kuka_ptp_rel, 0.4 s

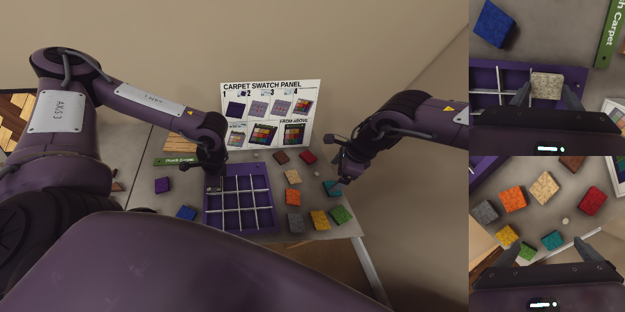R joints 116 37 -127 100 -66 16 -118, 500 -202 944, 0 0 -100, 100 -4 0, 110. L joints 102 48 -120 129 -74 -10 105, 345 202 881, 3 10 -99, 90 44 7, 64. Torso joints 733. Base. Head 22 55. Camera 123 27 1434, 54 22 -82, 37 -93 0

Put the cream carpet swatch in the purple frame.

L: PTP_REL {A1 -0.77, A2 -0.36, A3 -0.03, A4 -0.17, A5 0.70, A6 -0.67, A7 0.17}
L: GRIP(51.7)
